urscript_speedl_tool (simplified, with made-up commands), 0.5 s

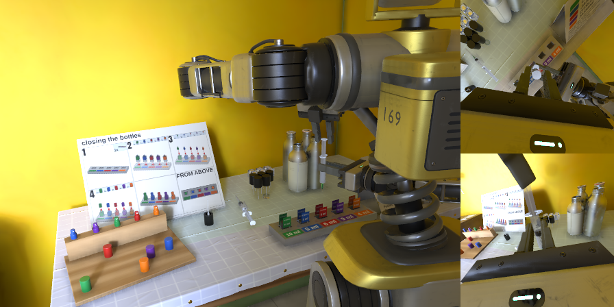R 251 358 928, -68 1 73, 73 0 68, 15. L 247 275 931, 21 94 27, 80 0 -60, 26. Base. Camera 1293, -1 31 95, 100 4 0

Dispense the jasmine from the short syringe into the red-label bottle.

right: speedl(in_tool([-0.036, 0.000, 0.000, 0.00, 0.00, 0.02]), a=5)
right: rq_move(255)
left: speedl(in_tool([-0.011, 0.000, 0.033, 0.00, 0.00, 0.00]), a=5)
left: rq_move(202)
set_base([0.000, 0.000, 0.000])
